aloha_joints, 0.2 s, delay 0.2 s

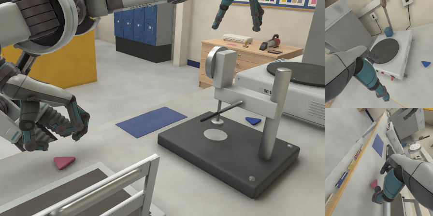R joints -36 31 84 139 97 -62 -55, 282 -584 897, 27 -31 -91, 82 58 5, 31, tips 24 23 135, 24 94 136, 8 54 93. L joints 134 18 -76 99 65 -98 76, 745 -118 1113, 0 0 -100, -100 0 0, 119, tips 22 14 152, 30 -130 154, 6 -130 154. Torso joints 319. Camera 495 -1090 1224, 1 91 -41, 100 1 4
[2.347, 0.307, -1.332, 1.725, 1.140, -1.714, 1.332, 1.00, 0.022, 0.014, 0.152, 0.030, -0.130, 0.154, 0.006, -0.130, 0.154, -0.633, 0.540, 1.470, 2.430, 1.688, -1.080, -0.956, 0.26, 0.024, 0.023, 0.135, 0.024, 0.094, 0.136, 0.008, 0.054, 0.093, 0.319]

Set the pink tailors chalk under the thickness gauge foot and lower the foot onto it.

[2.347, 0.306, -1.333, 1.723, 1.140, -1.714, 1.332, 1.00, 0.022, 0.014, 0.152, 0.030, -0.130, 0.154, 0.006, -0.130, 0.154, -0.626, 0.551, 1.440, 2.410, 1.672, -1.069, -0.968, 0.27, 0.024, 0.023, 0.135, 0.024, 0.094, 0.136, 0.008, 0.054, 0.092, 0.319]
